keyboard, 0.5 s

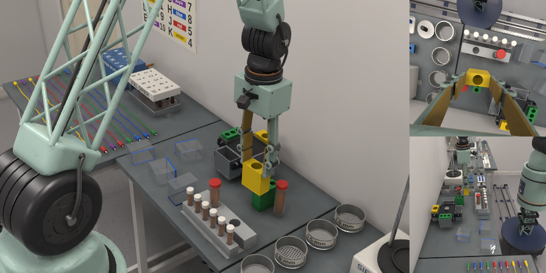R 142 727 1010, 0 100 -2, -64 2 77, 68. Camera 913, 0 54 84, 100 -1 0

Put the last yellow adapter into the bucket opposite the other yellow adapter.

> a40 r17 w107 e3 x10
